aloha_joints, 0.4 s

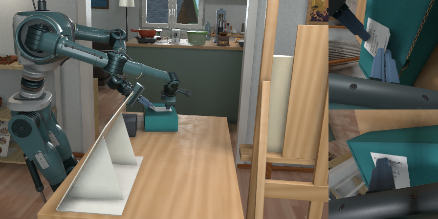R joints 72 10 -94 40 -54 55 -165, 600 6 92, 2 65 -76, -3 -76 -65, 0. L joints 84 9 -127 100 17 -74 34, 512 13 96, 82 -3 -57, -57 2 -82, 0. Torso joints 444. Base. Camera 354 -1757 590, 12 95 -28, 99 -12 2
[1.465, 0.152, -2.222, 1.743, 0.296, -1.298, 0.586, 0.00, 1.265, 0.166, -1.649, 0.692, -0.951, 0.962, -2.883, 0.00, 0.444, 0.000, 0.000, 0.000]

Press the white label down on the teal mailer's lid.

[1.479, 0.159, -2.212, 1.770, 0.307, -1.314, 0.579, 0.18, 1.259, 0.157, -1.651, 0.673, -0.953, 0.963, -2.890, 0.00, 0.443, 0.000, 0.000, 0.000]
